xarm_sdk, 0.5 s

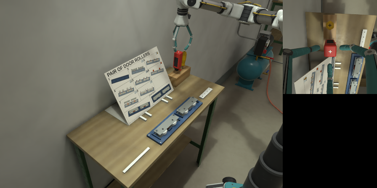R 524 -501 252, 0 0 -100, -55 83 0, 64, tips 0 -38 199, 33 19 200, -33 19 200. Base. Camera 490 732 801, 17 -78 -60, -98 -21 -1
arm.set_servo_cartesian([524.1, -500.9, 251.6, 179.9, -0.1, -146.4])
arm.set_gripper_position(310)
arm.move_thumb(0.0, -38.3, 199.5)
arm.move_index(33.0, 19.0, 199.5)
arm.move_middle(-33.4, 19.1, 199.6)
base.move(0.0, 0.0, 0.0)

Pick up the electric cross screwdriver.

arm.set_servo_cartesian([522.6, -503.2, 164.9, 179.9, -0.1, -146.4])
arm.set_gripper_position(309)
arm.move_thumb(0.0, -38.2, 199.7)
arm.move_index(33.0, 19.3, 199.7)
arm.move_middle(-33.1, 18.8, 199.8)
base.move(-0.1, 0.0, 0.0)
